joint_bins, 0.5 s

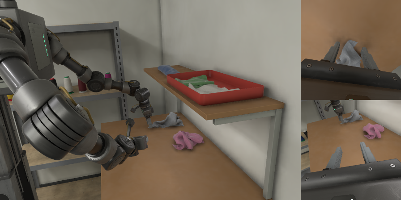R joints 48 50 -106 100 18 7 41, 472 -150 164, 43 83 -34, 90 -40 16, 49. L joints 37 17 -20 46 -50 -59 -125, 612 309 25, 15 1 -99, 2 100 1, 57. Torso joints 943. Base. Camera 358 -959 592, 20 93 -30, 97 -23 -7

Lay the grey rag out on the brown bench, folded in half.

128 128 128 128 128 128 128 114 137 122 122 106 141 136 118 126 128 128 128 128
